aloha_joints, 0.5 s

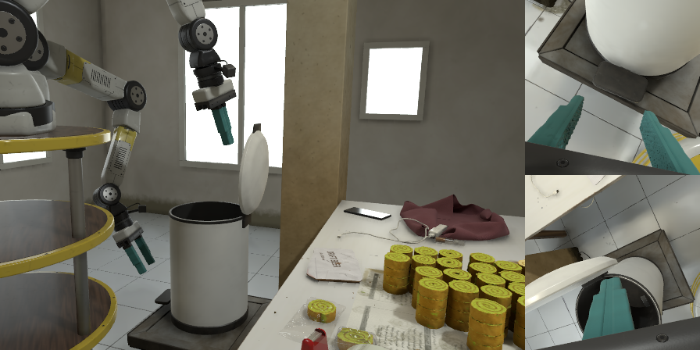R joints -14 29 -12 127 -6 7 67, 565 -123 878, 31 6 -95, -80 -51 -30, 0. L joints 39 95 0 110 -28 -45 -47, 406 204 438, 41 -23 -88, -50 -87 0, 68. Camera 191 -1103 965, 43 89 -17, 90 -43 2
[0.674, 1.651, -0.007, 1.917, -0.494, -0.779, -0.814, 0.62, -0.238, 0.501, -0.216, 2.215, -0.105, 0.118, 1.161, 0.00]

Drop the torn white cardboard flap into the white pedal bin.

[0.747, 1.518, -0.048, 2.105, -0.553, -0.828, -0.852, 1.00, 0.088, 0.661, -0.147, 2.347, -0.170, -0.455, 1.230, 0.88]
